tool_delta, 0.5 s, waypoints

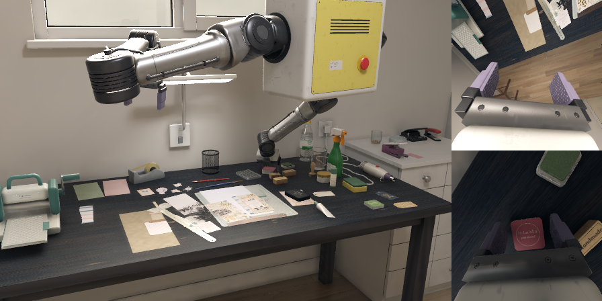R 212 641 1941, 17 83 53, 95 0 -31, 78. L -241 228 1286, -5 100 8, 97 7 -22, 94. Base. Camera 670, 0 28 96, 100 -1 0

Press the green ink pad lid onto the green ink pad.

R511505477499500502500 L500500500 B500500500
